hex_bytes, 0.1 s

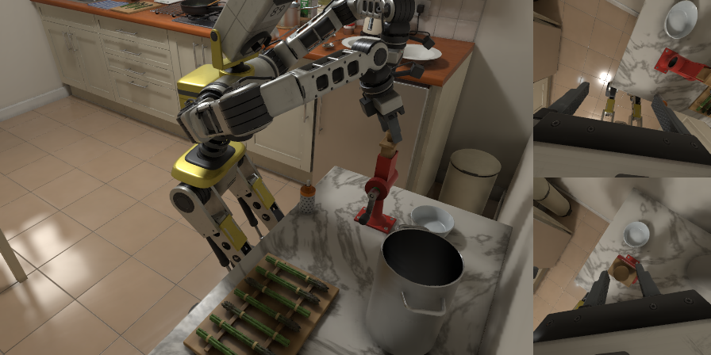R 290 456 821, 40 91 9, 20 1 -98, 46. L 321 435 1020, 0 100 0, -42 0 -91, 110. Base. Camera 1539, -1 58 81, 100 1 0

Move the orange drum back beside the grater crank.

7E37E579F7FA7C081D943800800800800800800000800800800
